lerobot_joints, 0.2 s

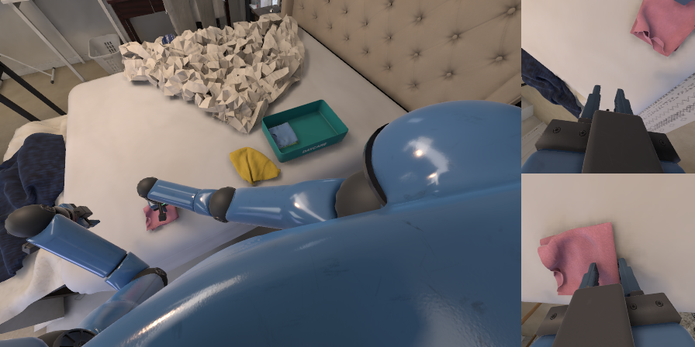R joints -46 44 37 1 -73 41, 502 234 23, 7 11 -99, 9 -99 -11, 39. L joints 30 14 114 2 -106 -99, 499 448 181, 34 15 -93, -88 -31 -37, 28. Torso joints 585. Base. Camera 88 -29 809, 42 -22 -88, -45 -89 0
{"right_j1.pos": -46.3, "right_j2.pos": 44.1, "right_j3.pos": 36.9, "right_j4.pos": 1.5, "right_j5.pos": -73.3, "right_j6.pos": 40.9, "right_grip.pos": 41, "left_j1.pos": 30.0, "left_j2.pos": 14.0, "left_j3.pos": 113.9, "left_j4.pos": 2.3, "left_j5.pos": -106.1, "left_j6.pos": -99.4, "left_grip.pos": 30, "t1.pos": 585.3, "forward.pos": 0.0, "left.pos": 0.0, "turn_left.pos": 0.0}

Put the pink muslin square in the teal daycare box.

{"right_j1.pos": -46.3, "right_j2.pos": 44.5, "right_j3.pos": 35.8, "right_j4.pos": 1.5, "right_j5.pos": -72.6, "right_j6.pos": 40.9, "right_grip.pos": 41, "left_j1.pos": 30.0, "left_j2.pos": 14.0, "left_j3.pos": 113.9, "left_j4.pos": 2.3, "left_j5.pos": -106.1, "left_j6.pos": -99.4, "left_grip.pos": 30, "t1.pos": 585.3, "forward.pos": 0.0, "left.pos": -0.1, "turn_left.pos": 0.0}
